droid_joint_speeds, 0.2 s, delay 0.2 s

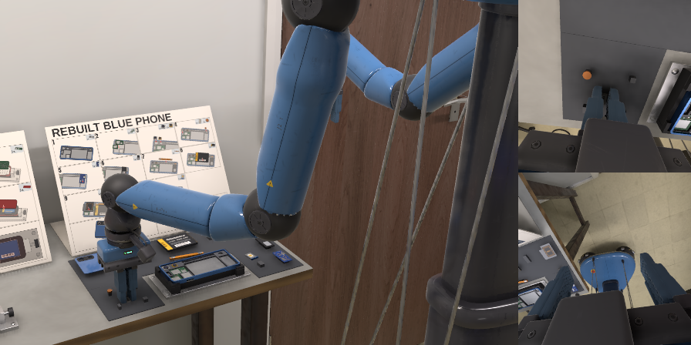R joints -15 42 72 0 -114 15, 634 -67 255, 0 0 -100, 0 -100 0, 94. L joints 42 4 86 0 -90 -34, 365 469 13, 0 0 -100, 14 -99 0, 10. Torso joints 830. Base. Camera -828 669 764, 86 -35 -37, -36 -93 3

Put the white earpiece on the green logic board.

[0.00, 0.00, 0.00, 0.00, 0.00, 0.00, 0.00, -0.01, -0.02, 0.16, 0.00, -0.13, 0.01, 0.93, 0.000, 0.000, 0.000, 0.00]
